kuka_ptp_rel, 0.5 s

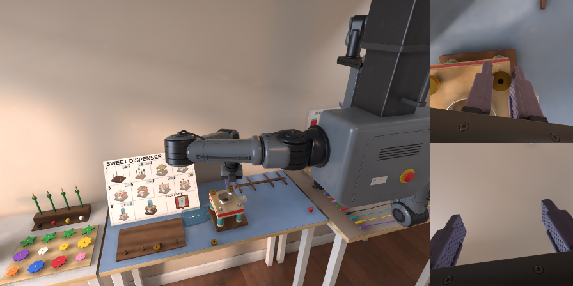R joints -10 6 1 138 -2 -20 -23, 513 -245 413, 95 6 30, 10 87 -49, 94. L joints 90 77 -107 130 -66 -20 -53, 377 336 135, 24 -5 -97, -20 -98 0, 24. Torso joints 448. Base. Camera -555 608 845, 88 -19 -44, -22 -98 -2

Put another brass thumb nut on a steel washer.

L: PTP_REL {A1 -0.73, A2 -0.17, A3 -0.31, A4 -0.42, A5 0.89, A6 -0.58, A7 -0.52}
L: GRIP(36.7)
